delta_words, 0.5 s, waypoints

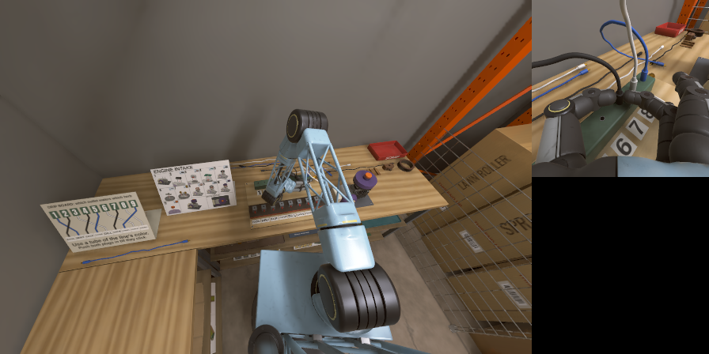R 199 926 705, 61 29 73, 76 4 -65, 10, tips 0 -19 158, 30 94 177, 0 14 161, -30 94 176. Base. Head 3 53. Camera 1004, 0 80 60, 100 0 0

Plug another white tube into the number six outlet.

R left 78 up 36 near 28 open 15t500494500i500525485m500509499r500527484 B500500500
